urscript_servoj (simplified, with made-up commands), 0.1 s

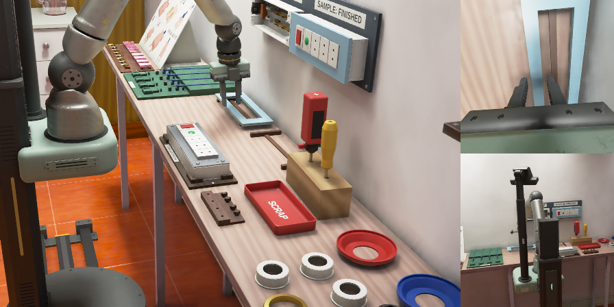R joints 4 26 18 115 -15 38 -65, 503 90 41, 7 0 -100, 100 -2 7, 33. Torso joints 412. Base. Camera -59 -1523 619, 30 86 -40, 95 -32 3
servoj([0.0668, 0.4474, 0.3203, 2.0026, -0.2536, 0.6572, -1.1336])
rq_move(179)
set_torso([0.412])
set_base([0.000, 0.000, 0.0000])

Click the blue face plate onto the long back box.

servoj([0.0679, 0.4506, 0.3200, 2.0053, -0.2542, 0.6492, -1.1349])
